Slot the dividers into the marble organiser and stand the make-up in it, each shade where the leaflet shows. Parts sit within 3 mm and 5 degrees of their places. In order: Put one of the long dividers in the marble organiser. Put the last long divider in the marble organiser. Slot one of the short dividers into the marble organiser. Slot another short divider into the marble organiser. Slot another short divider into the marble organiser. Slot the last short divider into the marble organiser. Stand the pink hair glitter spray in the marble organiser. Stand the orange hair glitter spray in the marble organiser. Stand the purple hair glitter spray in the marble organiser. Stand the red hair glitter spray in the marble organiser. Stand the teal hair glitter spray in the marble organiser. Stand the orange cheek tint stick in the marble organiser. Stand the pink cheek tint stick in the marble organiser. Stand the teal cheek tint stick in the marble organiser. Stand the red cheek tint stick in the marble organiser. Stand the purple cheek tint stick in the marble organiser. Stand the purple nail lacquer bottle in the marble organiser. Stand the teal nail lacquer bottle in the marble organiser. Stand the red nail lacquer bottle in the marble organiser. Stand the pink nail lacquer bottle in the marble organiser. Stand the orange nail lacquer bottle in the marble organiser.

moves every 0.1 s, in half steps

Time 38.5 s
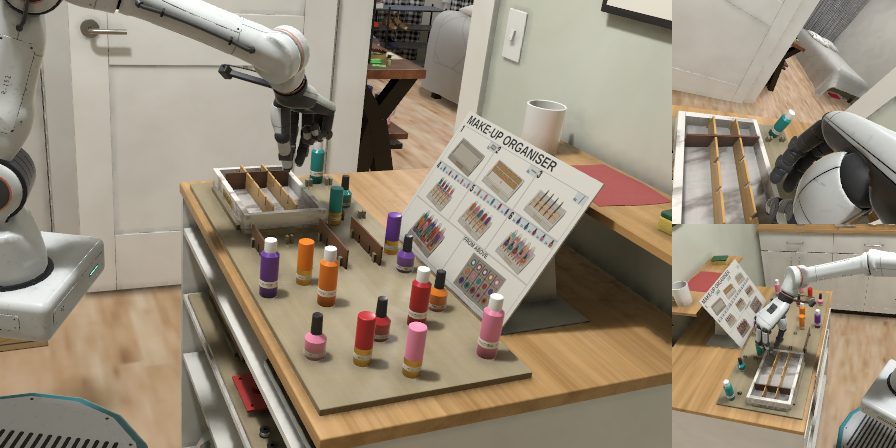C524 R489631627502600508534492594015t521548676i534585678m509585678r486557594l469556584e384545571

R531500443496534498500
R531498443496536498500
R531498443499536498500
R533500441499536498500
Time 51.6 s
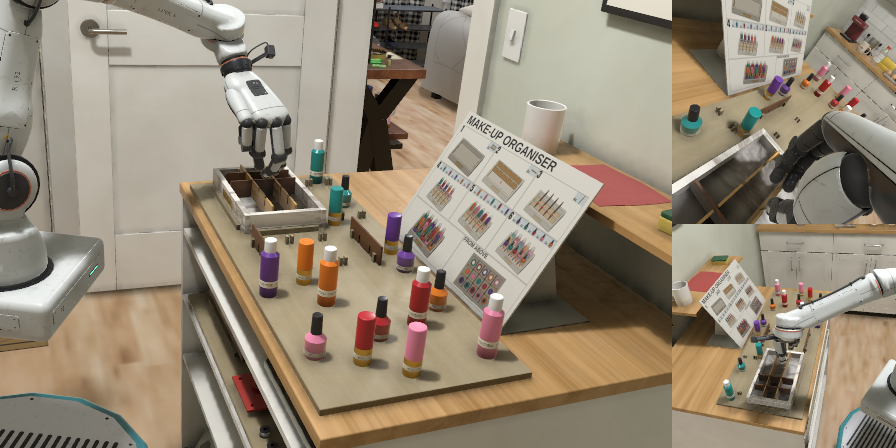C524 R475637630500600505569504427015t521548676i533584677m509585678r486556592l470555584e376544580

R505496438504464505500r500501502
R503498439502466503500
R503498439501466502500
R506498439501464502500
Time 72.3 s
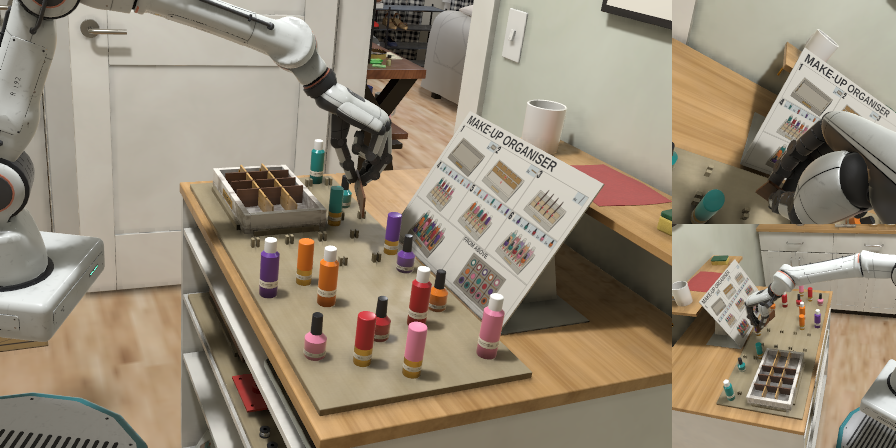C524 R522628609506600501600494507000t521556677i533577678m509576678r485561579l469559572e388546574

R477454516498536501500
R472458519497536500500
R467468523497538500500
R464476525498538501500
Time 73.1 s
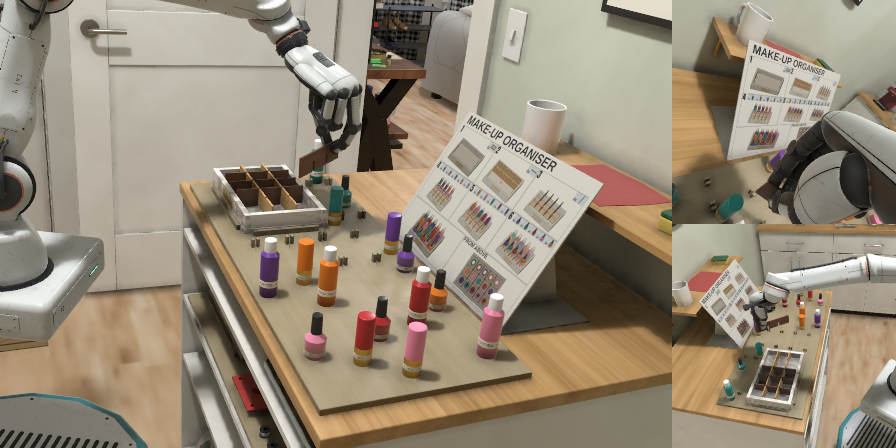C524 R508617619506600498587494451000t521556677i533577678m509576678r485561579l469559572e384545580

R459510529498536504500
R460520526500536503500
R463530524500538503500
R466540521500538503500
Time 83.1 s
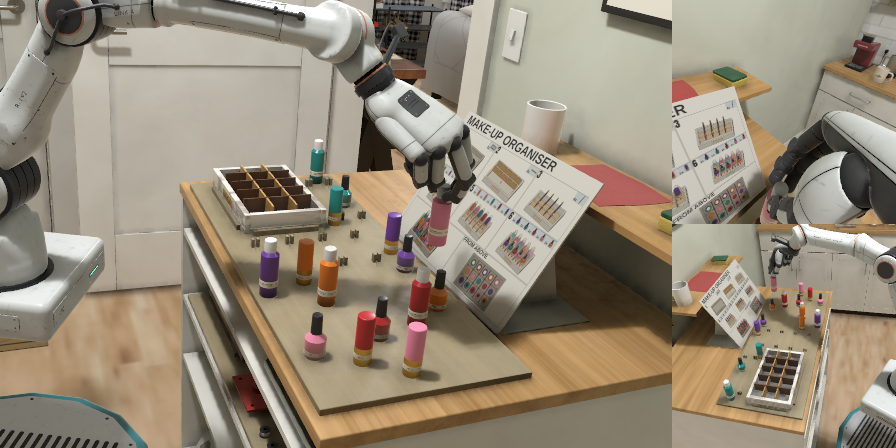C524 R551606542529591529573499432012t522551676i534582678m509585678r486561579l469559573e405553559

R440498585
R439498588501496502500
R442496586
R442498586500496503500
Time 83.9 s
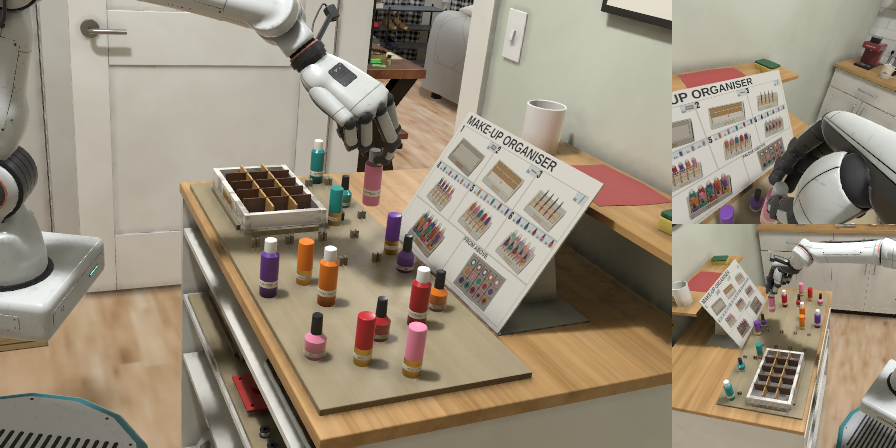C524 R525606580528591530576498435012t522551676i534582678m509585678r486561579l469559573e377543568

R442498586
R442498586500496503500
R441498587
R442500588501496502500
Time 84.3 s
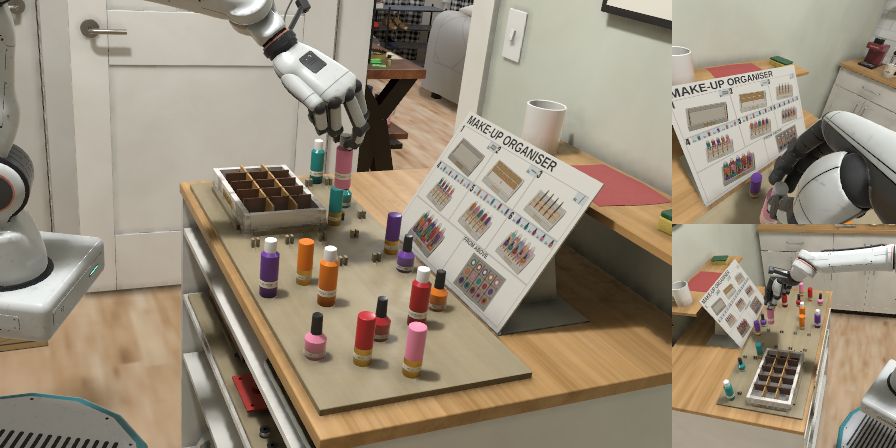C524 R512606599528591530577497436011t522551676i534582678m509585678r486561579l469559573e368542568

R444504587
R444516584
R446528580501496502500
R456544567
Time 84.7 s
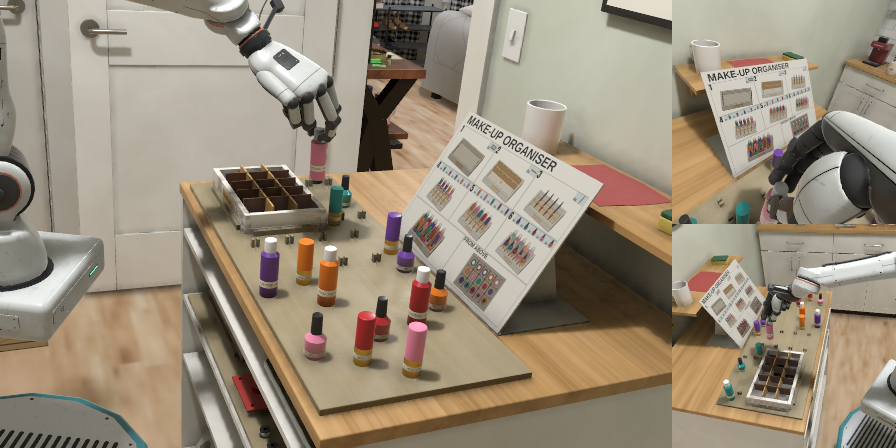C524 R501610615528591530577497437011t522551676i534582678m509585678r486561579l469559573e363542567

R465558553
R479558529
R492544509501498502500
R497524500
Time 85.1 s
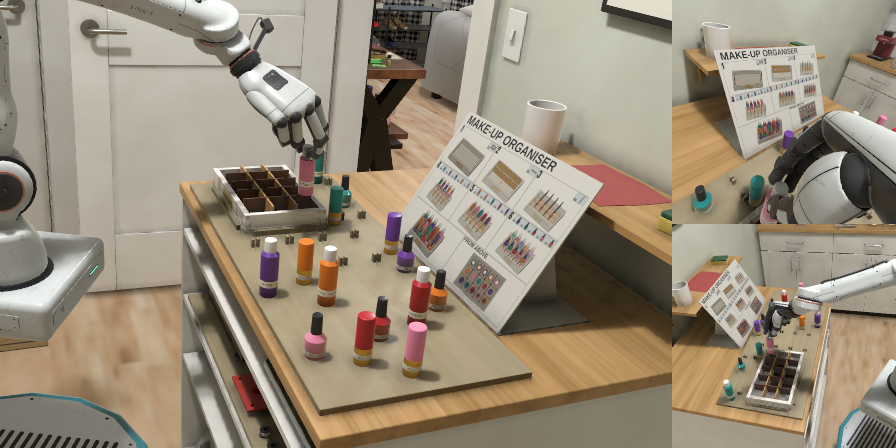C524 R496622622527591530578497438011t522551676i534582678m509584678r486561579l469559573e364542568

Rt501510497i498494498m500493497
hold
hold
hold
R500498497
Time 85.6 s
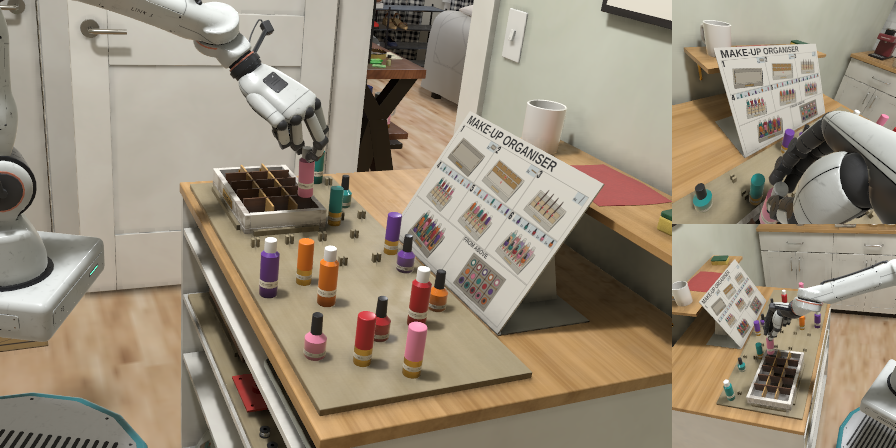C524 R496623622527591531578498438012t522550676i533582678m509584678r486561579l469559573e364542568

R502498496
hold
hold
hold
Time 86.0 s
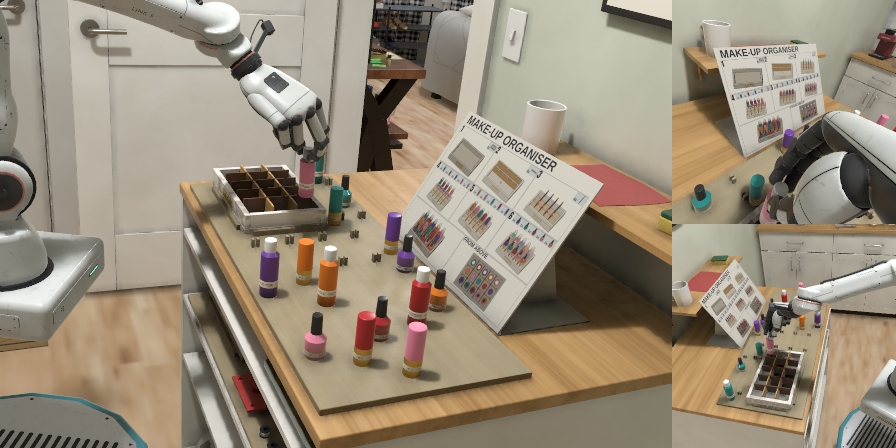C524 R496623622527591531578498438012t522550676i533582678m509584678r486561579l469559573e364542568

R498506501494500502500
R500518503488500504500
R500532503
R497538500498500501500
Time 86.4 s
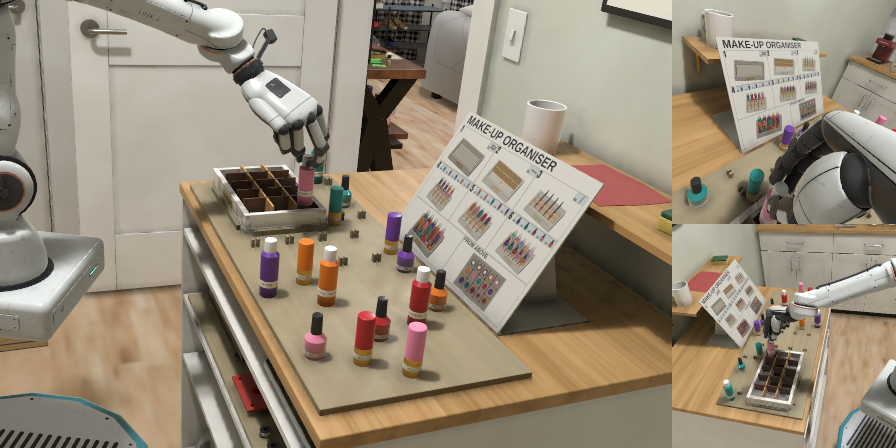C524 R496628622525593526578496438012t522550676i533582678m509584678r486561579l469559573e367542570

R498536497
R499530498
R499520498
R499512498
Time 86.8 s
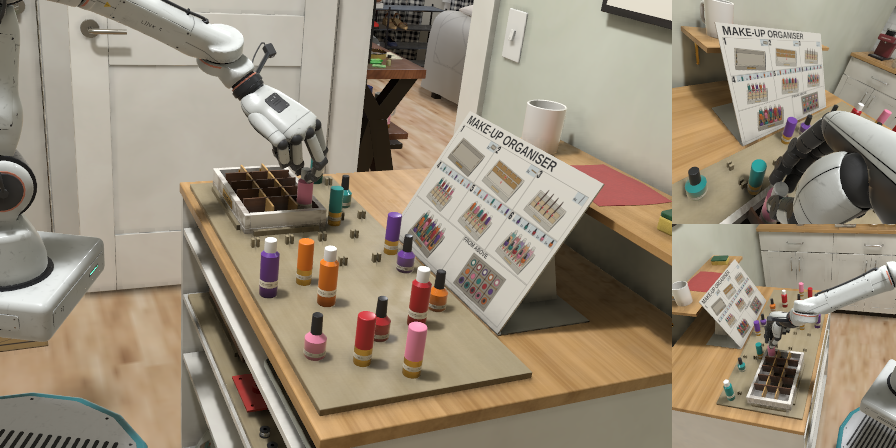C524 R496634622525593526578496438012t522550676i533582678m509584678r486561579l469559573e369542571

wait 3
R499500498t500505499i500497499m500497499
Rt501500500i500499500m500499500
Rt500499500i500501500m500501500
Rt500499500i499502500m500502500
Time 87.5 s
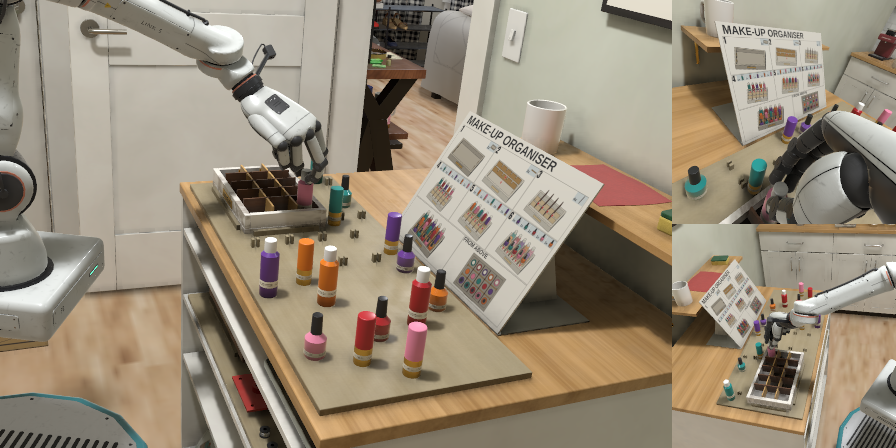C524 R496635622525593526578496438014t522549677i534583678m509585678r486561579l469559573e369542571

Rt500498500i499503500m500503500
R498494497t500498500i500503500m500503500
R498470497t500494500i500506500m500505500r500500504l500499502
R501448489498498501500i501505500r500498505l501497508
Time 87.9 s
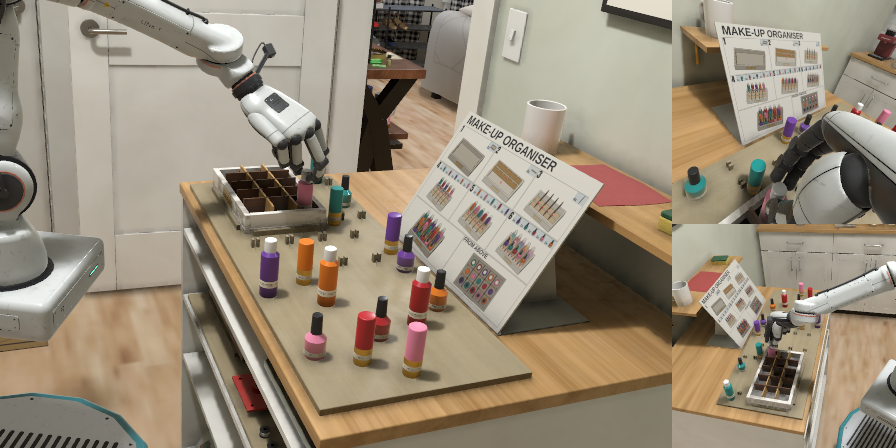C524 R496632622525593526578496438022t522545677i533588678m509589678r486561580l469559573e368542571

R507458454494490502500m500502500r500497510l500499506
R513482416491486505500l500499503
R517494395492482506500r500501505l500500502
R518496392489480506500r500500503l500500502
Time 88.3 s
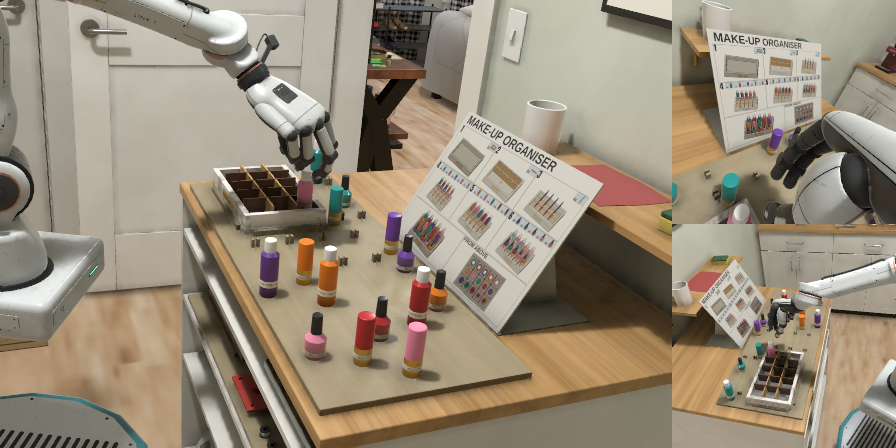C524 R499627607519595523584496446028t522542677i534591678m509591678r486558590l469557580e364542568

R516498394488480504500r500500503l501500502
R517496395487480505500l501500502
R517496395487478505500r500499502l501500502
R517498395487478505500l500500502
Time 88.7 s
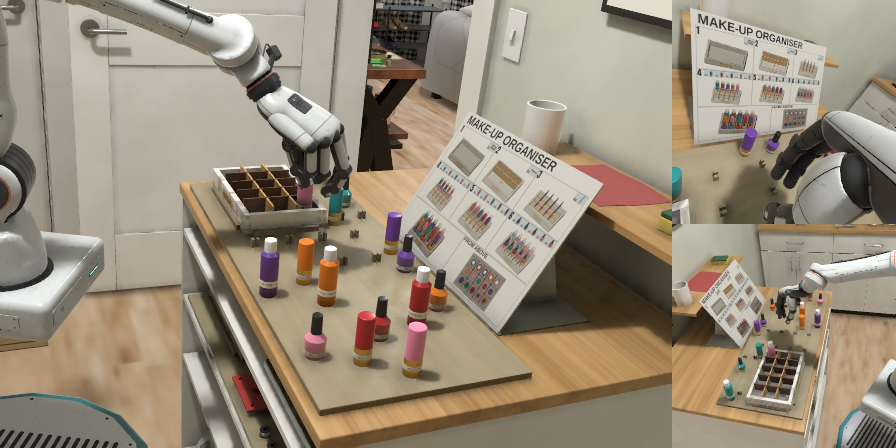C524 R503627584511598517592496462028t522542677i534591678m509591678r486558593l470557582e364542567

R516498394485478504500l500499502
R516500396484478505500
R516498396487478505500
R516500396487480505500
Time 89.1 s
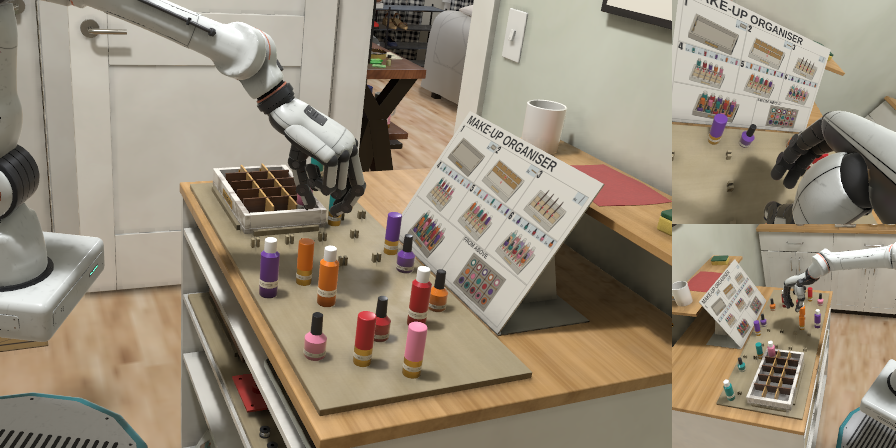C524 R506627561504600509598498479028t522542677i534591678m509591678r486557594l469556584e370542566

R515502399488482504500
R514506411490484503500
R508516435491488502500
R503526465493492501500
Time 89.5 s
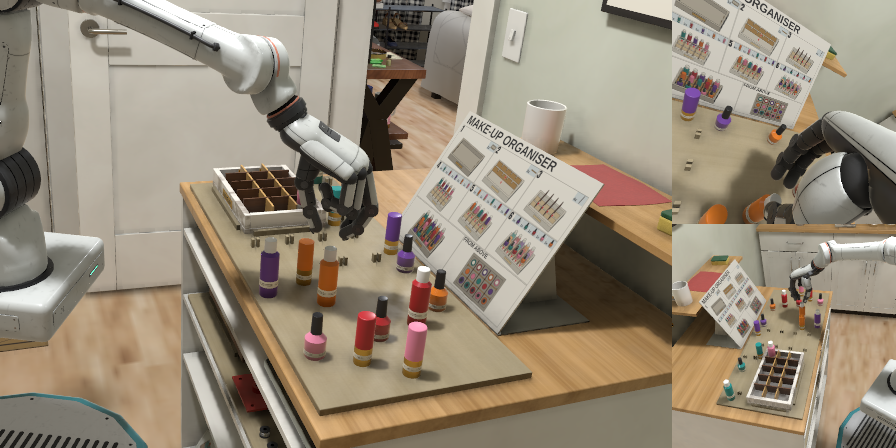C524 R510629542500600502600500492028t522542677i534591678m509591678r486557594l469556584e378543563

R501520484
hold
hold
hold
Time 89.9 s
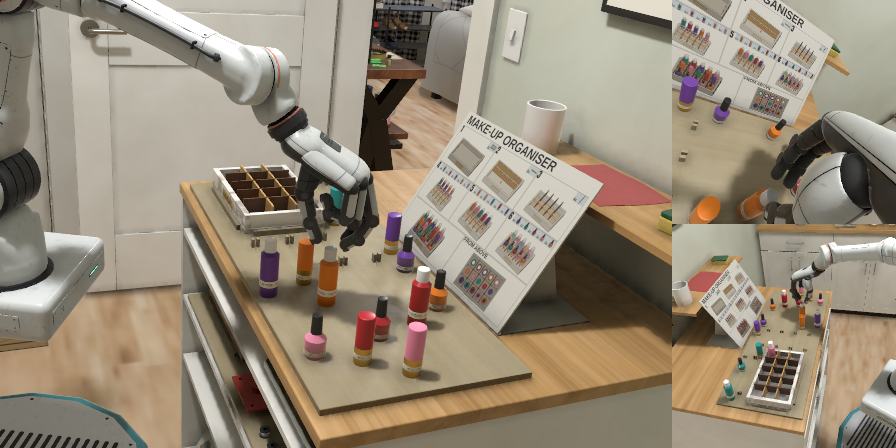C524 R510632540500600500600500493028t522542677i534591678m509591678r486557594l469556584e379544562

hold
hold
hold
R497498502
hold
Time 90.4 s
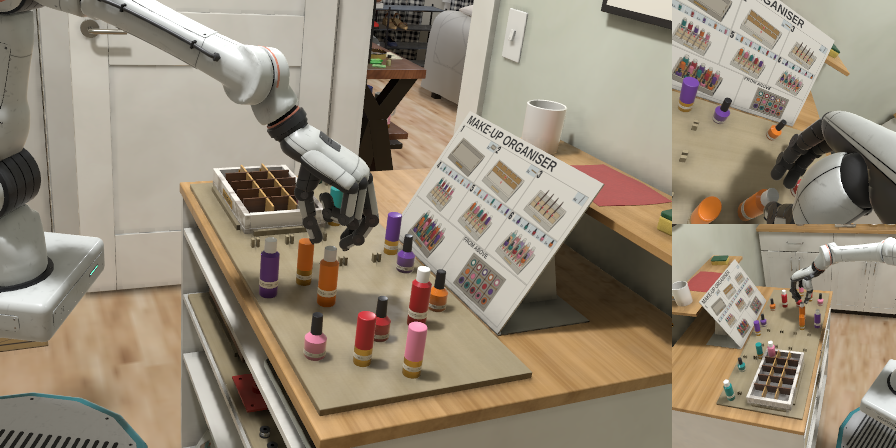C524 R510632540500600500600500493028t522542677i534591678m509591678r486557594l469556584e379544562

hold
hold
R499512498t499505500i500494500m500495500
R499526498
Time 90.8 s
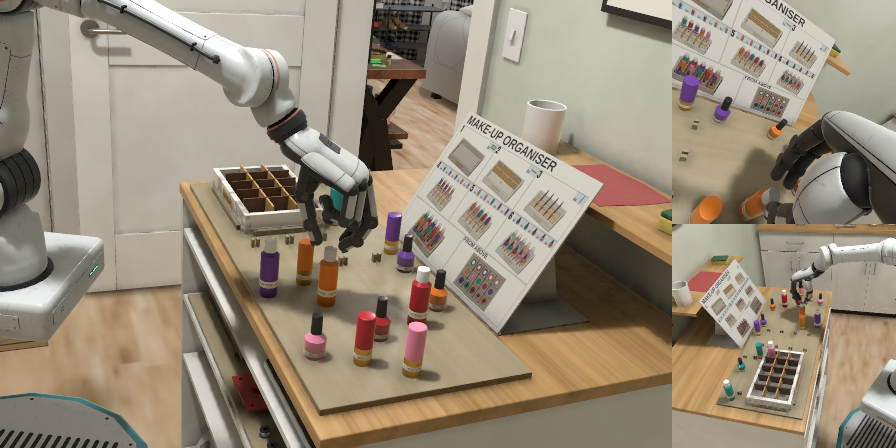C524 R510633540500600500600500493022t521545677i534588678m509588678r486557594l469556584e379544562

R499530498501500502500t500505500i500494500m500495500
R497522500t500504500i500494500m500495500
R497512500t500504500i500494500m500495500
R498504501t500499500m500495500
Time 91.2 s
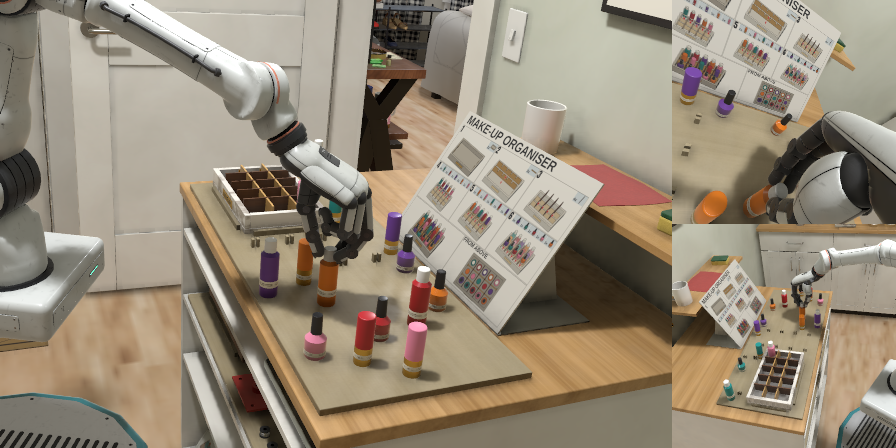C524 R510638540500600500600500493013t521548677i534581679m509583678r486557594l469556584e381544562

Rt500503499i499497499m499499499r500500499
Rt501509497i499496498m499498498r500501497l501500498
Rt502515496i499495498m500497498r500500496l501501496
R497496500m500496498r500500496
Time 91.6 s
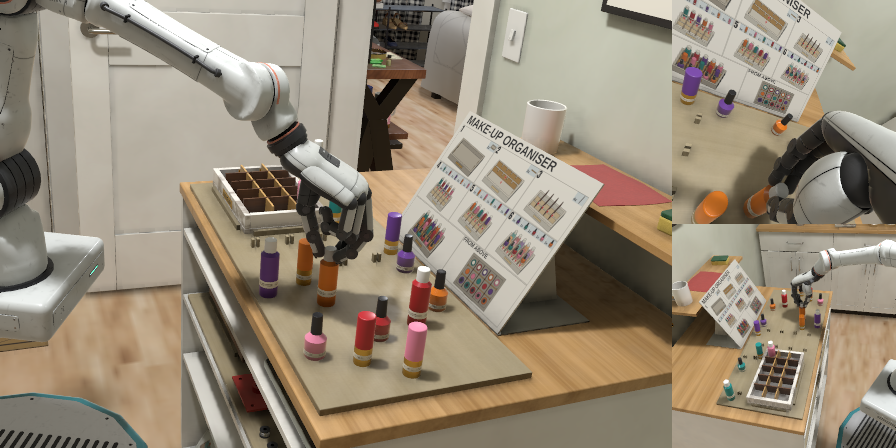C524 R510638540500600500600500493011t521549676i534581678m509582677r486557591l470556581e381544562

R497470500i498494498m500495498r500500496l501501496
R499440498t501511497i498493498r500500496l501501497
R499410498r500500496l500501497
R498398504i499493497r499501496l500501497
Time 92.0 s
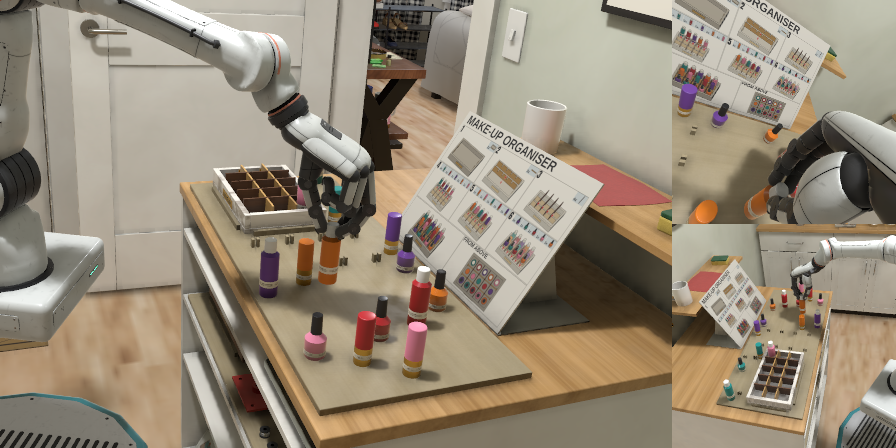C524 R510627540500600500600500493011t521550676i534581679m509582678r486557586l470558578e378543562

R495394519500498500500
R491398537r500501496l500501497
R488416563500498500500
R485440585500496500500r500501497l500501497
